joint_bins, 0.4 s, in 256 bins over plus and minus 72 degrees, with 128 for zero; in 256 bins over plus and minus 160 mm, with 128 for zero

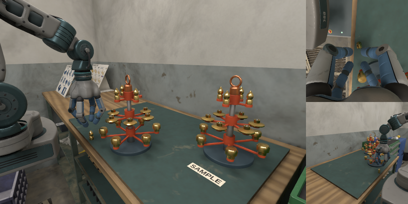R joints 100 -113 -9 134 -1 55 54, 273 -104 102, 0 1 -100, 76 -65 -1, 34, tips 0 -26 158, 26 0 158, 0 26 157, -26 0 157. Torso joints 580. Base. Camera 87 -739 339, 61 75 -26, 78 -63 -1

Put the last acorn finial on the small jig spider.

125 127 133 131 129 120 131 53 128 128 128 128 128 128 128 128 128 128 128 128 128 128 128 128
